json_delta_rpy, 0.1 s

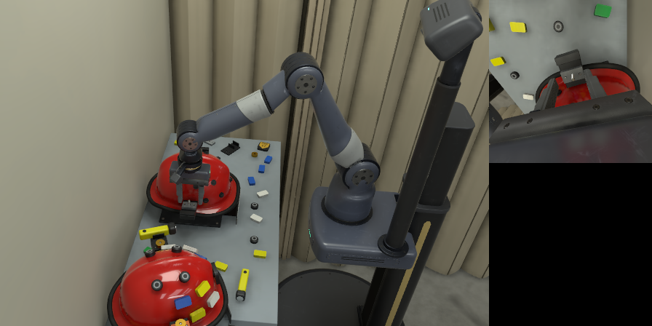R 547 101 153, 1 2 -100, 100 -1 1, 49. Base. Camera 362 1166 1125, 2 -79 -61, -100 -7 5

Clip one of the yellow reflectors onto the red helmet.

{"arm": {"position": {"x": -17.6, "y": 5.5, "z": 5.8}, "rotation": {"roll": 0.0, "pitch": 0.0, "yaw": -0.5}, "grip": 0.49}}
